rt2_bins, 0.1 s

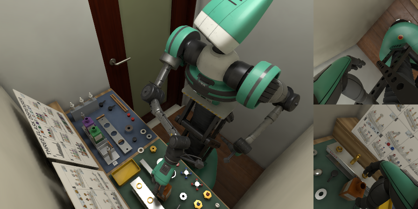R 495 149 999, 1 -1 -100, 99 15 1, 65, tips 15 7 124, 24 86 126, 6 87 126, -10 41 66, -21 39 60. L 26 209 834, -37 -74 -56, 25 -66 71, 96, tips 15 12 123, 21 -106 124, 4 -106 125, -13 -107 122, -28 -104 102. Base. Camera 716 332 1846, -45 -47 -76, -72 70 0

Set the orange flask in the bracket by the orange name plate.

0 128 128 120 128 129 129 85 128 130 128 128 128 128 128 127 128 128 128 128 128 128 128 128 128 128 128 128 128 0 128 128 128 128 128 128 128 128 128 128 128 128 128 128 128 128 128 128
